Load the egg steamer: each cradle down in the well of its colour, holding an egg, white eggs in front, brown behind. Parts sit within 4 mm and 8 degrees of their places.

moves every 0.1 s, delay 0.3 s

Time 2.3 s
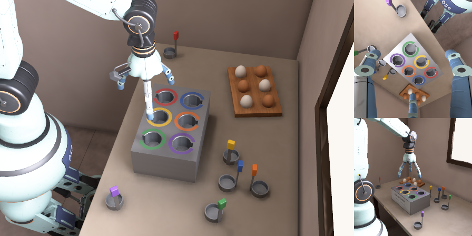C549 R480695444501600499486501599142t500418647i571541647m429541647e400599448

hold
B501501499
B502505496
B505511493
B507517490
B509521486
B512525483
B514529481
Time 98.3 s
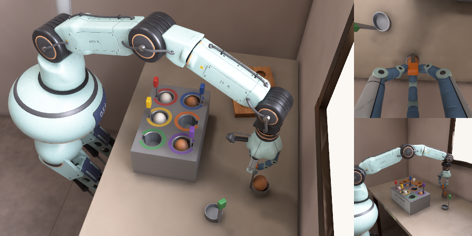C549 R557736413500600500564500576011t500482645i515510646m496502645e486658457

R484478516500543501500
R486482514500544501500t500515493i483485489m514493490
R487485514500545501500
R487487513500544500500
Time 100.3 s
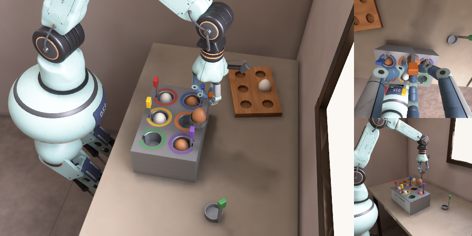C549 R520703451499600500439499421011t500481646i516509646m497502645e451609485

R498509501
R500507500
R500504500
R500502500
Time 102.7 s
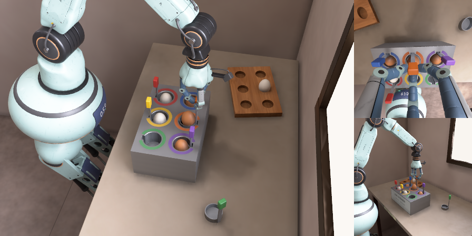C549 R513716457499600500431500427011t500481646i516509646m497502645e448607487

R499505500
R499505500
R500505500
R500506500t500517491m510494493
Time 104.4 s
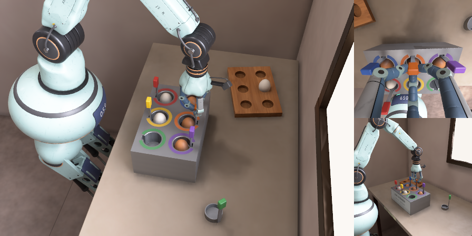C549 R513724457499600500431500427013t500481646i517510646m496502645e451609486

R506476506500498500500t500474500i520511500m470517501
R515477514500496500500t500482500i515509500
R530485526500492500500t500494500
R542494537500487500500m494503500
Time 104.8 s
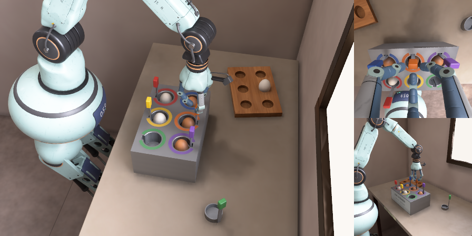C549 R514718458499600500432500427036t500469646i525514646m485509646e449608487

R548502543500479500500m497501500
R549507544500471500500
R549512545501463499500
R549515544501459499500
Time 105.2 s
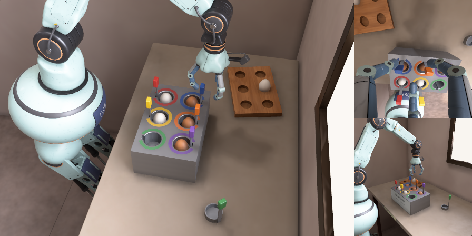C549 R528712470499600500444499417068t500457646i536521646m465520646e453609490

R548518544501457499500
R548521543501458499500
R547524542501463499500
R547527541501469499500
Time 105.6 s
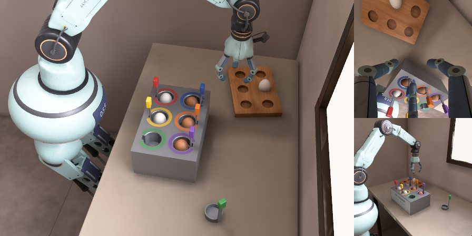C549 R549718490499600499496499400068t500458646i536521646m464521646e469619495

R544532539501478499500
R541536536501485499500
R533539529501491499500
R523537520501496499500
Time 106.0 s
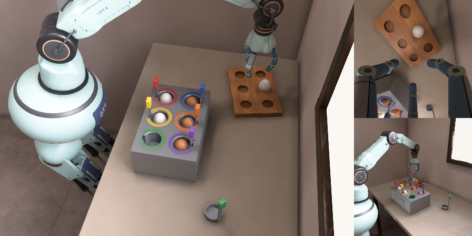C549 R569728508499600499546500411068t500458646i537521646m464521646e485637503

R513528510
R505519504
R502509501
R500504500500500499500
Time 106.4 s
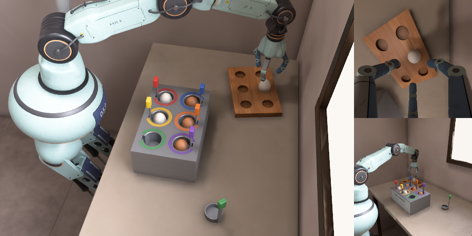C549 R582744520499600500556500417068t500458646i537521646m464521646e497661510

hold
hold
R500506499t500504500i496498500m504498500
R500513499
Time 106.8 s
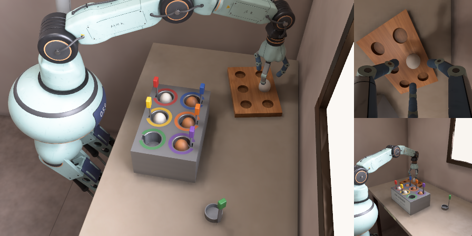C549 R582747520500600500556500417068t500458646i537521646m464521646e499666510

R500522499t500504500i496498500
R500527500t500504500i496498500m504498500
R499523500t500504500i496498500m504498500
R500514500t500504500i496498500m504498500
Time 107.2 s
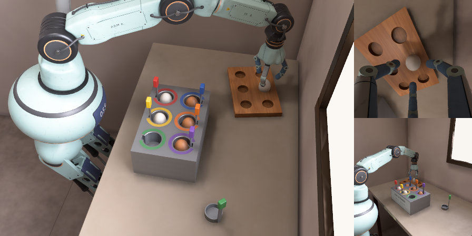C549 R582751520500600500556500417062t500461646i534520646m467519646e499666510

R500507500t500504500i496498500m504498500
Rt500504500i496498500m504498500
Rt500504500i496497500m504498500
Rt500504500i496497500m504498500
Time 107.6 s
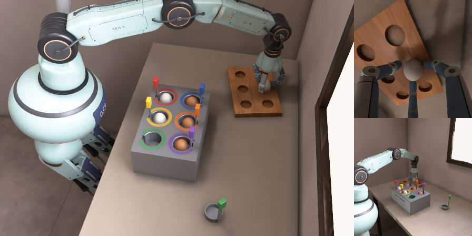C549 R582760520500600500556500417052t500465646i530517646m471517646e500671510

Rt500504500i496497500m504498500
Rt500504500i496498500m504498500
Rt500504500i496498500m503498500
Rt500499500i501500500m504498500
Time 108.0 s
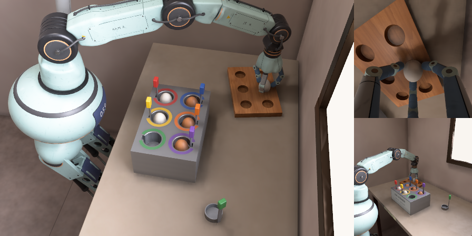C549 R582760520500600500556500417042t500470646i525515646m475515646e500672510

Rt500502499i496497498m503498498
Rt500507497i491494496m508495496
Rt500508497i489494496m508495496
Rt500508498i489494496m508495497
Rt500509497i488494495m510494496
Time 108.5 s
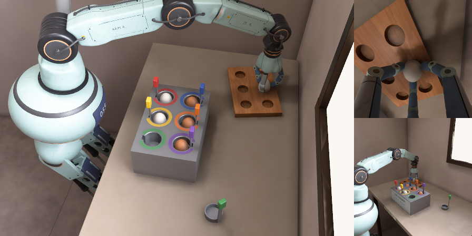C549 R582760520500600500556500417039t500472646i524514647m478513647e500671510

Rt500510497i487493495m511494496
R500499500t500507498i491494497m508496498
R500492500m508496497
R499484498
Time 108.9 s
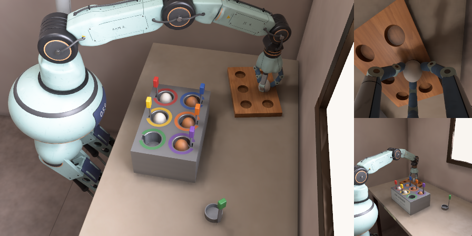C549 R582760520500600500556500417036t500473646i523513646m478512646e500672510

R495477490
R490474480
R484474465
R478475452500501500500t500508497i489494495m509495496
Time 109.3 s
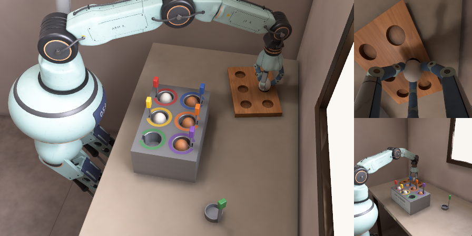C549 R582757520500600500556500417036t500473646i523513647m479513646e500669510

R475478447t500509497i487493495m510494496
R474481446500501501500t500510496i486492494m511493495
R474483445500502501500t500508497i489493495m509494496
R475485445t500510496i488492494m511494495
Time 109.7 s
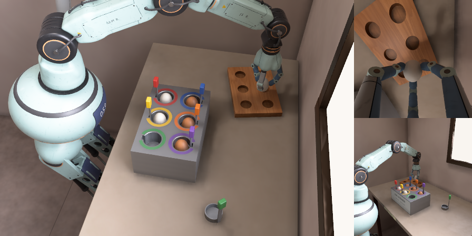C549 R576746506501600500556500417036t500473646i523513647m479513646e494653503

R474486445499502501500t500508497i489493495m510495496
R474487444499502500500t500507498i490494496m508496497
R475488445500502500500t500508497i489493495m510495496
R474488445500502501500t500507497i490494496m508496496
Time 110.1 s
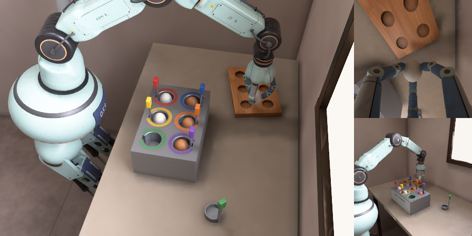C549 R565738482500600501554500416036t500473646i523513646m479512646e487639491

R474489445500502501500i491494496m508496497
R474490445499502500500
R475491445499502500500t500509497i489493495m510495496
R474491445t500510497i488492495m511494496
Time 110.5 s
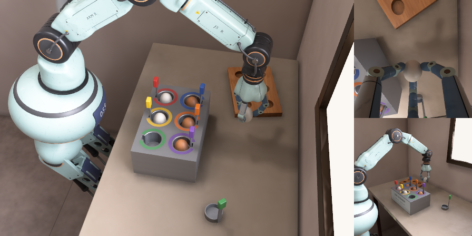C549 R553733457500600500552500414036t500473646i523513646m479512646e479632481

R474492444500501501500i487492494m512493495
R474493444
R474494444500501500500
R475496447
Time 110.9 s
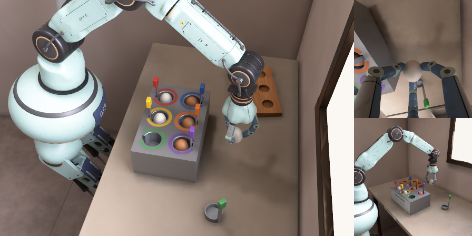C549 R542729433500600500549500413036t500473646i523513646m479513646e473629471

R478499453
R483501462
R488503475
R493504486
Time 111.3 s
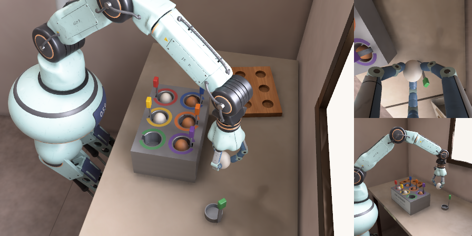C549 R530726408500600501548501412036t500473646i523513646m479512646e469631459

R498504494
R500504498
Rt500507497i491494496m507496497
hold
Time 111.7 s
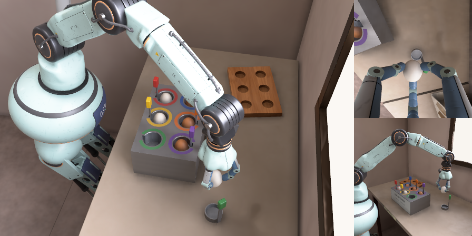C549 R525727396500600501548501412036t500473646i523513646m479512646e467635453

hold
R500508499t500507498
R500518498
R501530495499500500500
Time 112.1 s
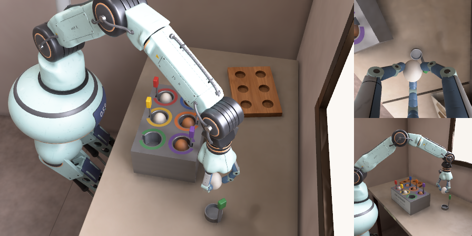C549 R525728396500600500548500412036t500473646i523513646m479512646e467635453

R503539493
R503541493
R503539494t500509497i489493496m510495497
R502533496t500510496i488492495m511494495
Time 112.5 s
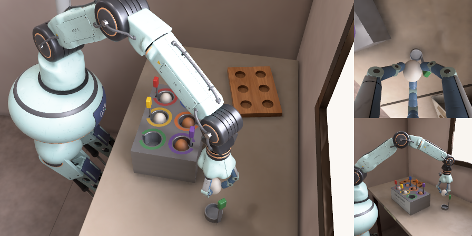C549 R525736395500600500548500412036t500473646i523513646m479512646e469639451

R501528497t500511496i487492494m512494495
R500522499t500509497i489493495m509495496
R500518500t500507497i491494496m507496497
R500512500
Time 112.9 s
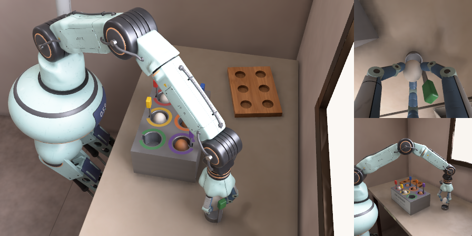C549 R526752392500600500548500412036t500473646i523513646m479512646e473649446

R500507500
Rt500507498
hold
hold
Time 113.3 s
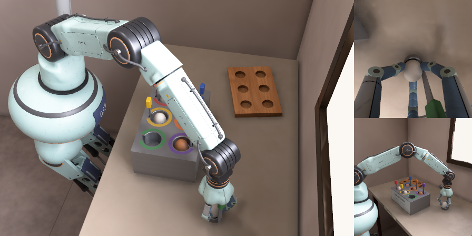C549 R526761392500600500548500412036t500473646i523513646m479513646e475653445

R500501500t500504499i495497499m504498499
Rt500500499i500500501m501500500
Rt500498500i502501500m498501500
hold
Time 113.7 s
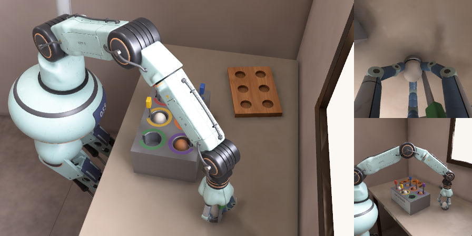C549 R526761392500600499548499412036t500473646i523513646m479512646e475654445

hold
hold
R500497500
R500491500
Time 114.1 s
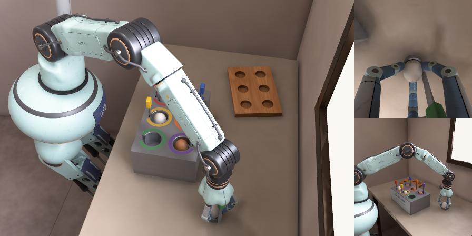C549 R526761392500600499548499412040t500471646i525514646m477513646e475654445

R501481499
R502471498i501501500m498501500
R503466494t500499500m497501500
R505467490501499500500
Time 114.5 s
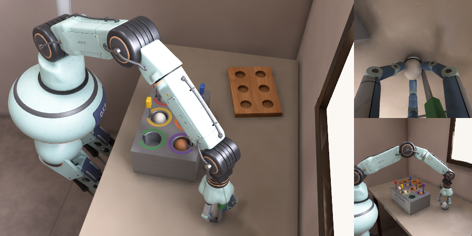C549 R527759392500600499548499412041t500471646i525514646m477514646e474653445

R506475489
R505486491
R503494494
R502498497
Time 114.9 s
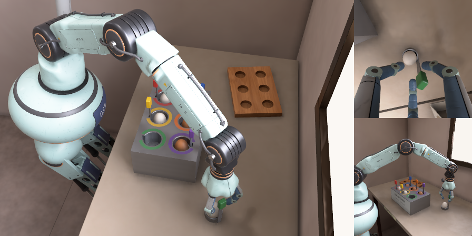C549 R528745389500600500549500413044t500470646i526515646m474514646e472648446

hold
hold
hold
R500499502t500504500i496498500m503499500
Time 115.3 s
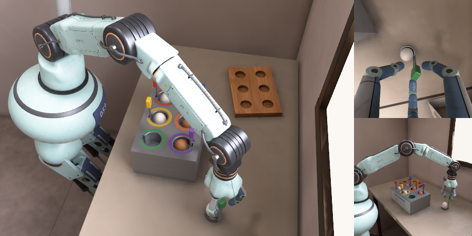C549 R529742386500600500549500413044t500470646i526515646m474515646e472650445

R500498503500499500500
hold
Rt500504500i496498500m503498500
Ri496498500m503498500
Rt500504500i496498500
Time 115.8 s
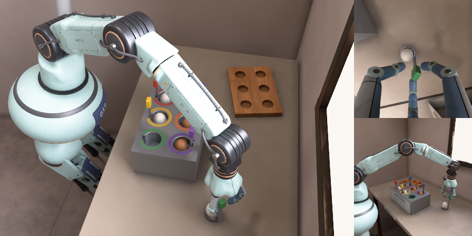C549 R529741387500600500550500413038t500473646i523513646m476514646e472649445

Rt500504500i496498500m503498500
Ri496498500m503498500
Rt500504500i496498500
Rt500504501i496498500m503498501
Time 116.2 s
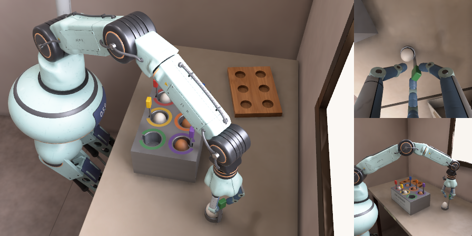C549 R529741387500600500550500413030t500477646i519511646m479512646e472649445

Ri501500500m499501501
Rt500504500i501500500
Rt500505500
Rt500505500
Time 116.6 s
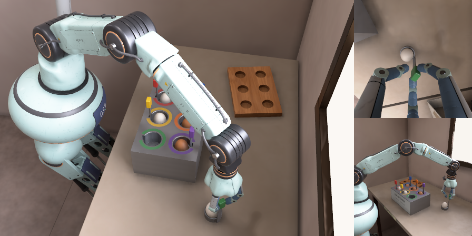C549 R529741387500600500550500413023t500482647i517510647m481510647e472649445

Rt500505500
Rt500505500
Rt500505500
Rt500505500
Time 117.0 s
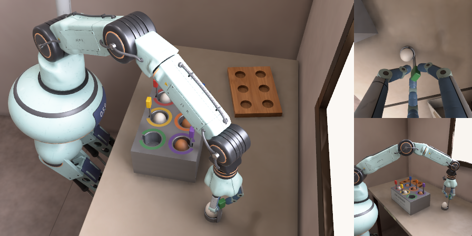C549 R529741387500600500550500413021t500488647i518510647m480512647e472649445

Rt500502499i497499499m504498499
Rt500506496i490494495m511494495
Rt500511493i482490491m518489491
Rt500515491i479488488m521488488
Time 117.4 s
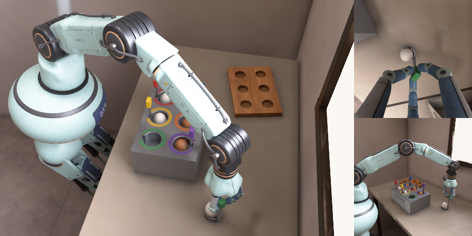C549 R529741387500600500550500413018t500493647i518510647m480512647e472649445

Ri479490489
Ri480491489m520491489
Rt500512493
R500499500
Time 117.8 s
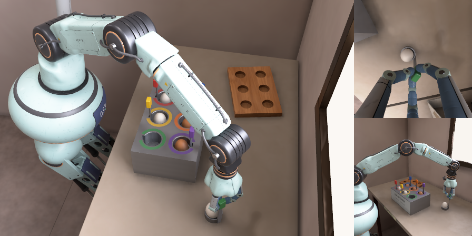C549 R529742387500600500550500413010t500496645i515507646m483508646e472649445

hold
hold
R499492500500501500500
R497482501500503500500
R488469504500508500500
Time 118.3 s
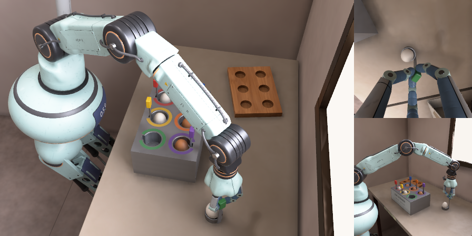C549 R529741387500600500550500413010t500496645i515507646m483508646e472649445

R478458508500516500500
R468457514501527500500i479492488m521492489
R463463518501536501500
R466471519501541501500
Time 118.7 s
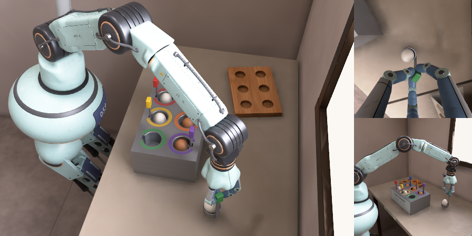C549 R526732388500600500542500409010t500496645i515507646m483508646e470644447

R470478519501543501500
R473482519501545501500
R476484519501544501500
R477486519501543500500
